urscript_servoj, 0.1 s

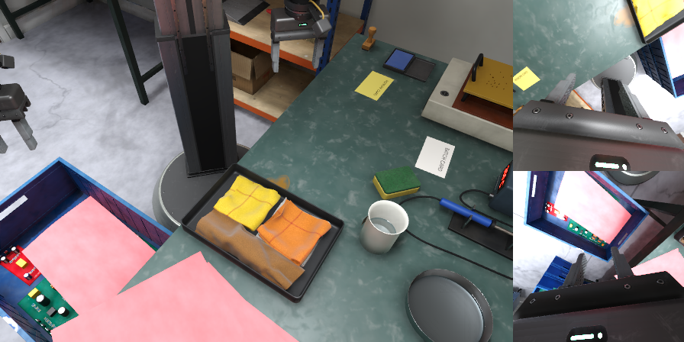R joints 64 64 -107 122 -55 -35 -38, 334 -383 210, 11 0 -99, 4 100 0, 45. L joints 79 18 -129 142 -70 -40 28, 250 208 252, 0 0 -100, -5 -100 0, 80. Torso joints 946. Base. Camera 898 -17 741, -60 13 -79, 21 98 0
servoj([1.1241, 1.1164, -1.8735, 2.1305, -0.9594, -0.6080, -0.6702]) # right
rq_move(150) # right
servoj([1.3702, 0.3208, -2.2562, 2.4772, -1.2235, -0.6996, 0.4812]) # left
rq_move(69) # left
set_torso([0.946])
set_base([0.000, 0.000, 0.0000])

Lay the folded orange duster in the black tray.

servoj([1.1270, 1.1140, -1.8735, 2.1336, -0.9658, -0.6088, -0.6625]) # right
servoj([1.3953, 0.2790, -2.3334, 2.5089, -1.1731, -0.7433, 0.5425]) # left
set_base([0.000, 0.000, 0.0002])
